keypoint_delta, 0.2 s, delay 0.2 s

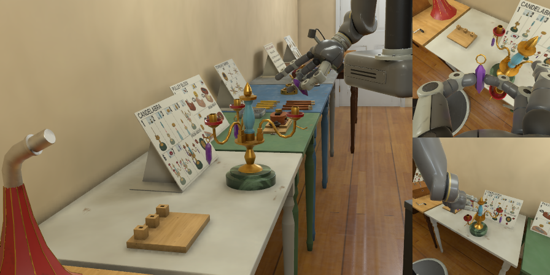R 269 239 1575, -73 66 -20, -25 2 97, 13, tips 0 -21 158, 30 108 169, 0 15 160, -30 113 167. Base. Camera 1374, -1 24 97, 100 5 0

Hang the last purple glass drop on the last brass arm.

R579589485454457574474456551t500503498m500494497r500502499 B500500500
